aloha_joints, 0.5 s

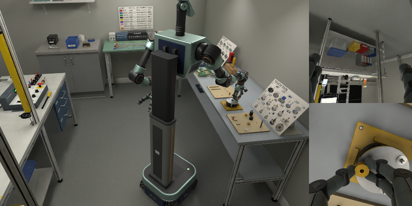R joints 34 3 50 3 -84 -165, 588 -269 926, 0 0 -100, -96 30 -1, 12, tips 0 -15 145, 12 15 147, -12 14 146. L joints -41 7 102 1 -111 84, -27 298 882, -76 10 -64, -14 -99 0, 126, tips 0 75 145, 12 -74 147, -12 -74 147. Torso joints 920. Base. Camera -1138 -912 1964, 60 59 -54, 69 -72 -1
[-0.712, 0.130, 1.789, 0.026, -1.939, 1.468, 1.00, 0.000, 0.075, 0.145, 0.012, -0.074, 0.147, -0.012, -0.074, 0.147, 0.596, 0.057, 0.879, 0.045, -1.468, -2.877, 0.10, 0.000, -0.015, 0.145, 0.012, 0.015, 0.147, -0.012, 0.014, 0.146, 0.920, 0.000, 0.000, 0.000]

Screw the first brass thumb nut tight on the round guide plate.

[-0.712, 0.130, 1.788, 0.026, -1.939, 1.468, 1.00, 0.000, 0.075, 0.145, 0.012, -0.074, 0.147, -0.012, -0.074, 0.147, 0.591, 0.059, 0.885, 0.049, -1.472, -1.771, 0.00, 0.000, 0.000, 0.139, 0.012, 0.002, 0.142, -0.012, 0.005, 0.143, 0.920, 0.000, 0.000, 0.000]
